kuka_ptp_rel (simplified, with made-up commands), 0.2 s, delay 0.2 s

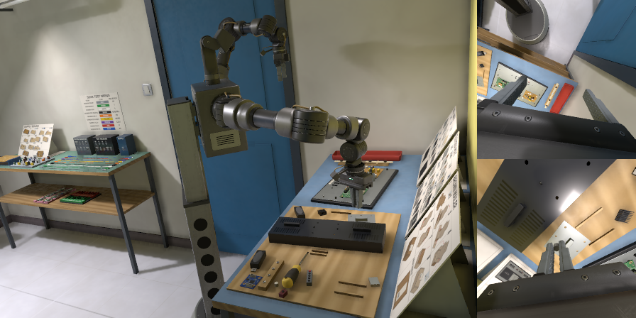R joints 85 63 -102 101 -74 -5 102, 454 -463 103, 0 0 -100, -43 91 0, 11. L joints 157 31 -130 109 -76 51 128, 430 289 510, 0 0 -100, 44 90 0, 110. Torso joints 811. Base. Camera -96 -1688 738, 11 95 -30, 98 -16 -15

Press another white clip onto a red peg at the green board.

R: PTP_REL {A1 0.99, A2 -7.56, A3 -0.98, A4 -0.93, A5 0.11, A6 0.66, A7 -0.08}
R: GRIP(0.0)
L: PTP_REL {A1 0.19, A2 -0.28, A3 -0.13, A4 -0.47, A5 -0.24, A6 0.36, A7 -0.47}
SET_torso({t1 -2.6})
